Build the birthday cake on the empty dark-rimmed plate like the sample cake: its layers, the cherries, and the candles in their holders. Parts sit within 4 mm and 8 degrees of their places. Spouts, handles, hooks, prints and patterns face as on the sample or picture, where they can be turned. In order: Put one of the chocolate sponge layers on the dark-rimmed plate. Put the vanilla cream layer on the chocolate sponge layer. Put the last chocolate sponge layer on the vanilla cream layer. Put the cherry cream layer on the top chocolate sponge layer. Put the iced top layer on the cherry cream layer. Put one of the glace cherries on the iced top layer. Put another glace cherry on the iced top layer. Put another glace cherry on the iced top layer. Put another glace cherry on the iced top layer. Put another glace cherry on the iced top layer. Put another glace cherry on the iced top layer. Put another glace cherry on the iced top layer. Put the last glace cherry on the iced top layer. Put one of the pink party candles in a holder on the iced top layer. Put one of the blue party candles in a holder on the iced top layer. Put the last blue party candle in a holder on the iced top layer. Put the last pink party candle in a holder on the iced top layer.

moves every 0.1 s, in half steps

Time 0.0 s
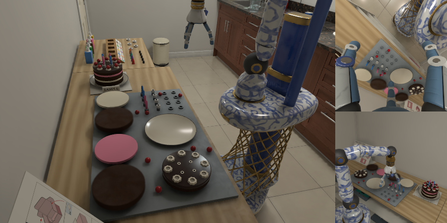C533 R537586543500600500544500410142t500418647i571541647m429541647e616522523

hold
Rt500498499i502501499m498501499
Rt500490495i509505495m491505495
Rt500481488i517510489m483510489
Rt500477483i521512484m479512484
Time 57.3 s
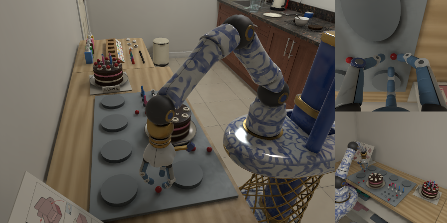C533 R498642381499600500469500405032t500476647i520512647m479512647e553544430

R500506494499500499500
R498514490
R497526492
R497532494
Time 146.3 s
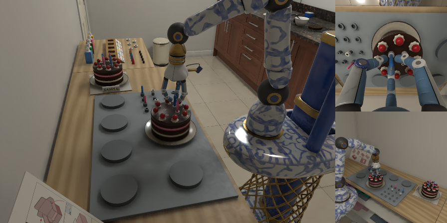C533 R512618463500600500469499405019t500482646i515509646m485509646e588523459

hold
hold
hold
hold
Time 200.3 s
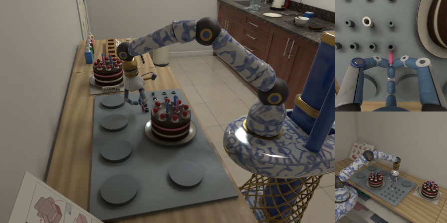C533 R474643492517598504471509405007t500488632i510506632m491506632e539555472

R500504500
R500504500
hold
R500502500
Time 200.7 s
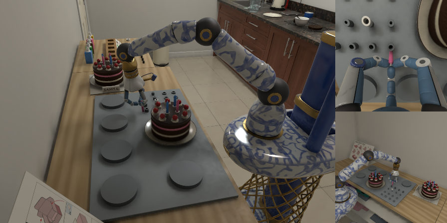C533 R474644492517598504471509405007t500488632i510506632m491506632e539555472

Rt500501500i500499500
hold
Rt500499500i501500500
Rt500498500i501501500m499501500
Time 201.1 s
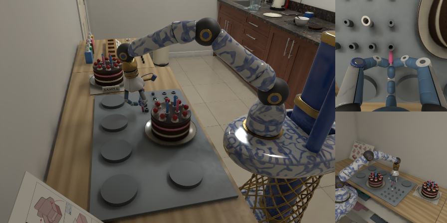C533 R474644492517598504471509405008t500487632i511506632m491506632e539556472

Rt500497500i502501500m498501500
Rt500497500i502501500m497502500
Rt500495500i505503500m494503501
Ri505503500m494503501
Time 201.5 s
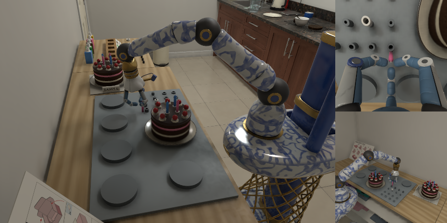C533 R474644492517598504471509405017t500482632i514508632m486508632e539556472

Rt500497500
hold
hold
hold
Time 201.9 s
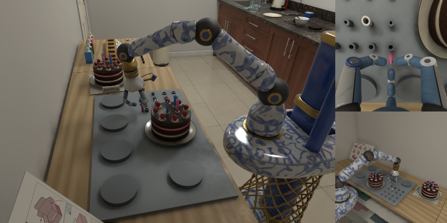C533 R474644492517598504471509405023t500480632i517509632m483510633e539556472

hold
hold
hold
hold
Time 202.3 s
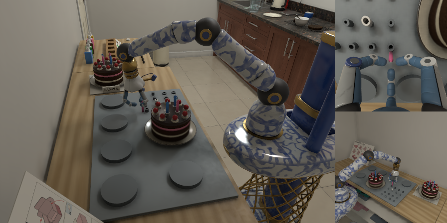C533 R474644492517598504471509405023t500480632i517510632m483510633e539556472

hold
hold
hold
R504498501497500506500t500497500i502502500m498501500
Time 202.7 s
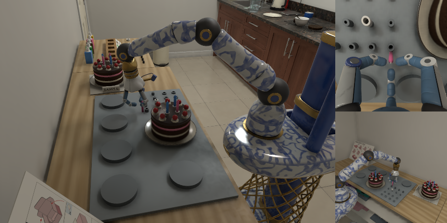C533 R474644492517598504471509405023t500480632i517510632m483510633e539556472

R511496503497500511500t500492500i507504500m493504500
R516492504496502516500i507504500m493504500
R516492504496502518500
R513494504496500516500
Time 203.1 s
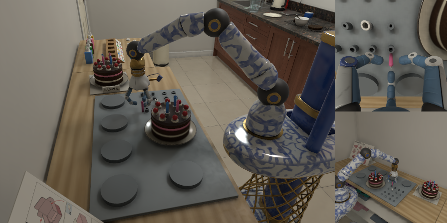C533 R476643492506600502469503405038t500473632i523513632m477514633e546548473

R511496503497500511500
R506498503499500507500
hold
R500500500
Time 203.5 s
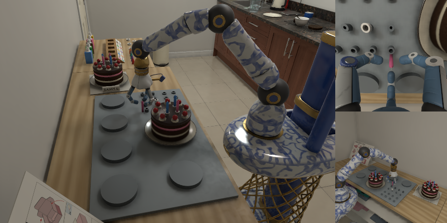C533 R478643493500600500469500405040t500472632i524514633m476514633e549545474

hold
hold
Rt500494506i506503506m494503506
Rt500482512i520512514m480511514
Rt500461514i531518514m468518514
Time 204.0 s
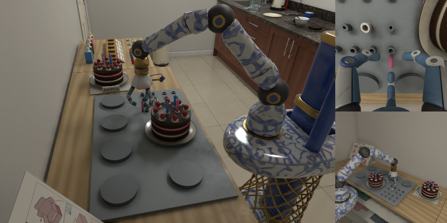C533 R478643493500600500469500405068t500459642i537521644m463521644e549545474

Rt500460509i535520508m465521508
Rt500469502m476514501
Rt500482498i516509498m484509498
hold
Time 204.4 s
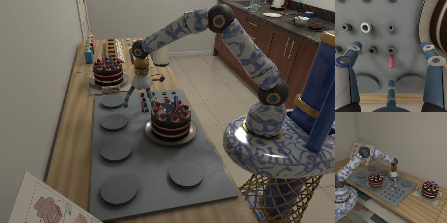C533 R478643493500600500469500405142t500420647i568539648m431540647e549545474

hold
hold
Rt500508500i497498500m503498500
Rt500513500i492496500m508495500
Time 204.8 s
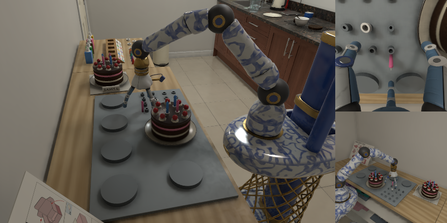C533 R478643493500600500469500405141t500423647i568539647m431539647e549545474

Rt500512500i490495500m510495500
Rt500508499i491495499m509495499
Rt500506500i491495500m509495500
Rt500504500i491494500m509495500
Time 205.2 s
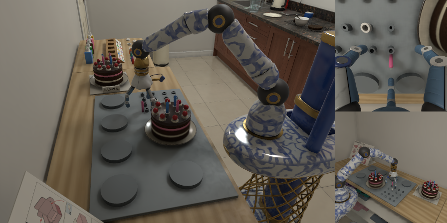C533 R478643493500600500469500405114t500435647i556532647m444533647e549545474

Rt500505500i490494500m510494500
Rt500506500i490494500m510494500
Rt500507500i490494500m510494500
Rt500508500i490494500m510494500
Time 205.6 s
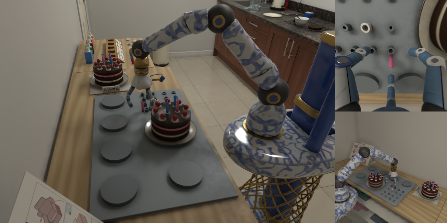C533 R478643493500600500469500405090t500442647i544525647m456525647e549545474

Rt500508500i490494500m510494500
Rt500508500i490494500m510494500
Rt500508500i489494500m511494500
Rt500510500i489494500m511494500
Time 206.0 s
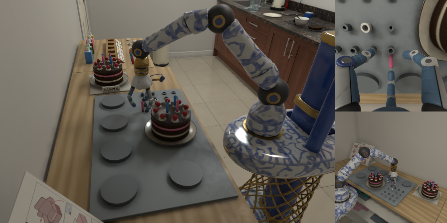C533 R478643493500600500469500405067t500451647i533519647m466519647e549545474

Rt500512500i489494500m511494500
Rt500512500i489494500m511494500
Rt500512500i490494500m510494500
Rt500513500i495497500m505497500
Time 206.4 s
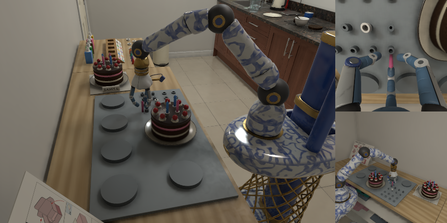C533 R478643493500600500469500405035t500468647i519511647m481511647e549545474

Rt500513500i496498500m504497500
Rt500502499i496498498m504498498
Rt500509496i486492493m515492493
Rt500504500i500499500m501500500
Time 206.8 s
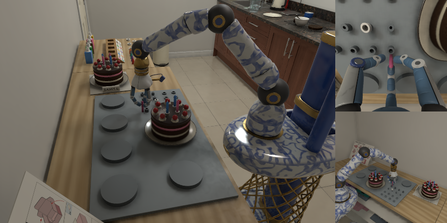C533 R478643493500600500469500405014t500479645i510506644m490506644e549545474

Rt500507498i494496497m506496497
Rt500514494i485492491m515491491
Rt500500501i505503502m495503502
Ri510506505m490506505
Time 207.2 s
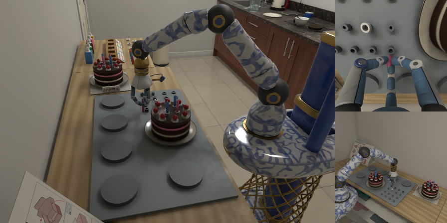C533 R478643493500600500469500405010t500484645i510506644m490506644e549545474

Rt500495504i512507505m489506505
Rt500498502i505503502m495503502
Ri501500500m499500500
Rt500501499
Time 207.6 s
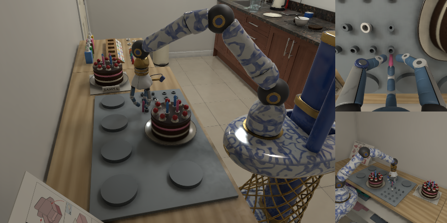C533 R478643493500600500469500405023t500481647i517510647m483510647e549545474

hold
Ri499500500
hold
hold
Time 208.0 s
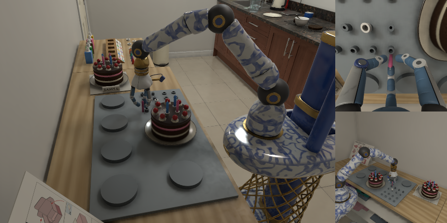C533 R478643493500600500469500405022t500481646i517510647m483510647e549545474

hold
hold
hold
hold
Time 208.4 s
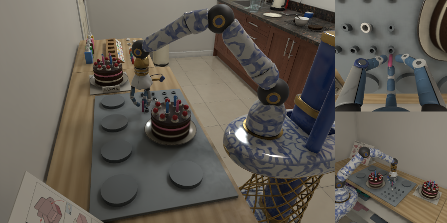C533 R478643493500600500469500405022t500481646i517510647m483510647e549545474

hold
hold
hold
hold
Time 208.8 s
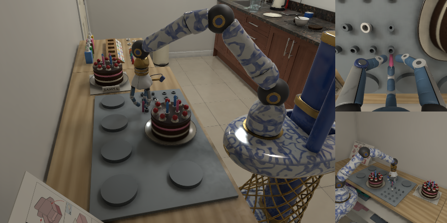C533 R478643493500600500469500405022t500481646i517510647m483510647e549545474

hold
hold
hold
hold
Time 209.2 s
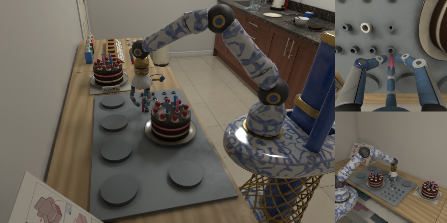C533 R478643493500600500469500405022t500481646i517510647m483510647e549545474

hold
hold
hold
hold
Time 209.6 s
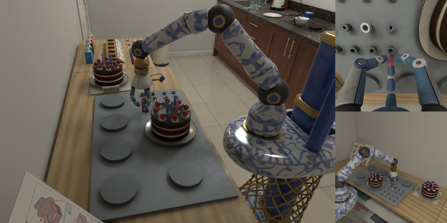C533 R478643493500600500469500405022t500481646i517510647m483510647e549545474

hold
hold
hold
hold
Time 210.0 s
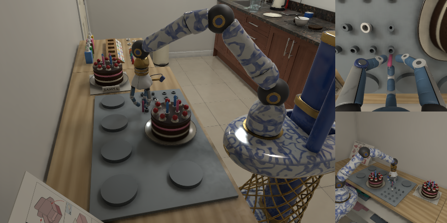C533 R478643493500600500469500405022t500481646i516510647m483510647e549545474

hold
hold
hold
Rt500504500i496498500m504498500
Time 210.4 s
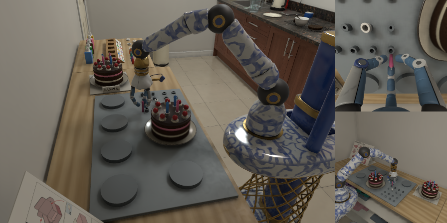C533 R478643493500600500469500405022t500482646i516510647m483510647e549545474

R500500503t500505500i495497500m505497500
Rt500505500i495497500m505497500
Rt500505500i495497500m505497500
Rt500507497i490494495m510494495
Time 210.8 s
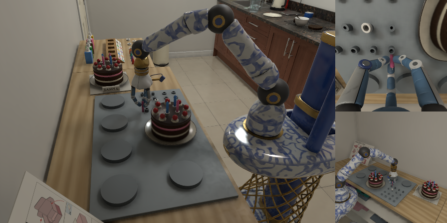C533 R478643493500600500469500405009t500488646i511506647m489506647e549545474

Rt500515491i480488486m521488486
Rt500500501i499500500m502500500
Rt500500501i496499499m504499499
Rt500506497i489495494m511495494
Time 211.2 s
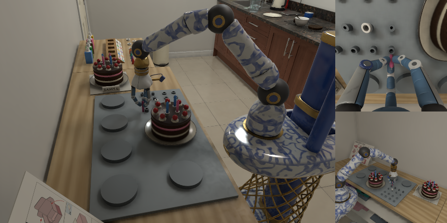C533 R478643493500600500469500405006t500489646i510505647m489505647e549545474

Rt500512493i483491489m517491489
Rt500508495i487493492m513494492
R500494500t500506497i489495494m511495494
R500484500
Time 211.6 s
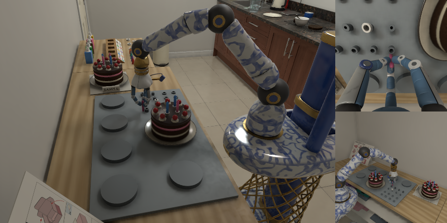C533 R478642493500600500469500405005t500491645i510505646m490504646e549545474

R503476503t500507497i487494493m513494493
R510472510t500507496
R522472523i488494493m512495493
R541476544i488495494
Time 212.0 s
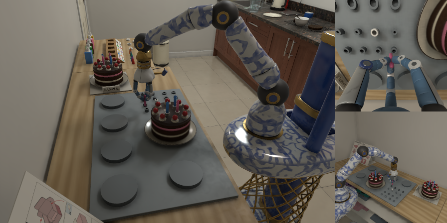C533 R481636497500600500469500405005t500491645i510505646m490504646e552542474

R553480555
R551484554t500508496i487494492m513494492
R541488541500498500500i486493492
R528494529
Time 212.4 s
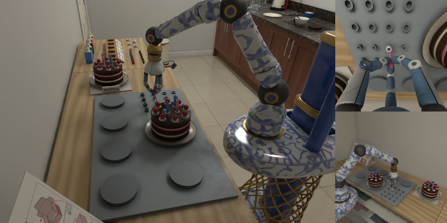C533 R491633507500600500470500405004t500491645i510505646m490504646e560537477

R516496518m514494492
hold
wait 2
R500500500
hold
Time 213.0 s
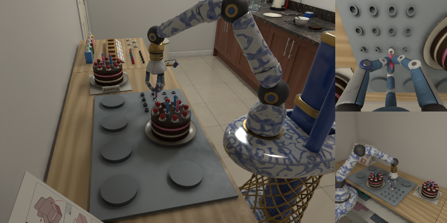C533 R493633509500600500470500405004t500491645i510505646m490504646e561537478

hold
hold
R500508500494500500500
R500518503487500499500
R500524503490500499500
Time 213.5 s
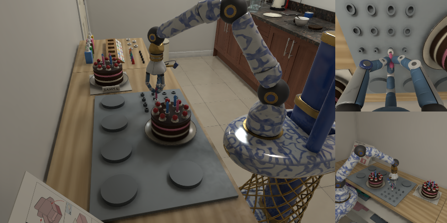C533 R493634509500600497470497405004t500491645i510505646m490504646e560538480

R500524500
R501520499
R500518500
R500514500
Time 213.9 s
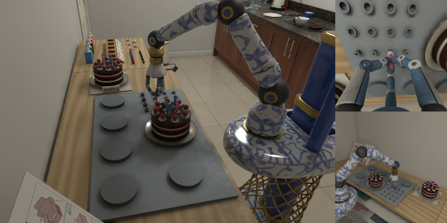C533 R493639509500600494470494405004t500491645i510505646m490504646e559540481

hold
Rt500508496i485493491m515494492
Rt500509496
R501506499t500508496i486494492m514494492
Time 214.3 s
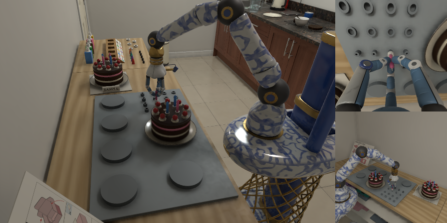C533 R493639509500600494470494405004t500491645i509505646m490504646e559540481

R501498499t500506497i488495494m512495494
R500486500t500505498i489496495m511496495
R500466497t500504498i490496495m510496495
R503450491m509497495
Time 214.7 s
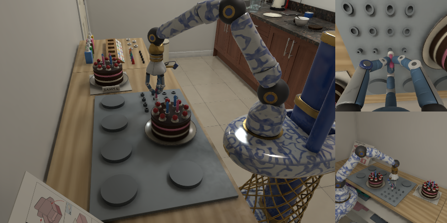C533 R493634509500600494470494405005t500490645i510505646m490505646e560539481

R505442477t500504498i491496495m509497496
R506440462
R511442445t500503498m508497496
R515444432i492497496
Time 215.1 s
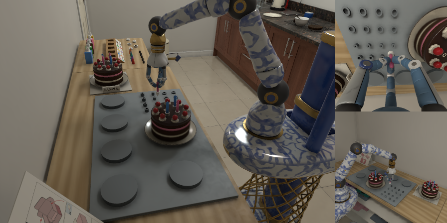C533 R495621499500600494470495405005t500490645i510505646m490505647e566533475

R516450425500502500500
R517456417
R519462413m508498496
R517468412t500503499
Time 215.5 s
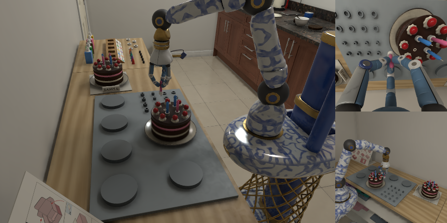C533 R499611480499600495469495405005t500490645i510505646m490505646e575527466

R516478416
R515486420
R514498433
R511508450
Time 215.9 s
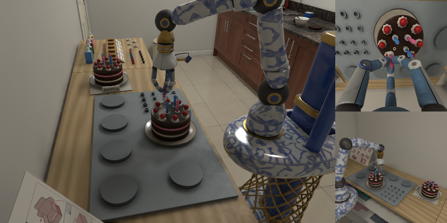C533 R502609464500600495469495405006t500490646i510505646m490505646e581525461

R505512472500500500500
R503514489
hold
R500502500
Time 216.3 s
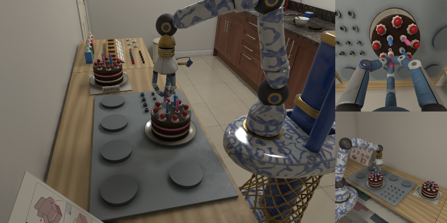C533 R502611461500600495469495405006t500490646i510505646m490505646e581525460

hold
R500500500
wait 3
R501508501
R501514501503500500500
R501518501
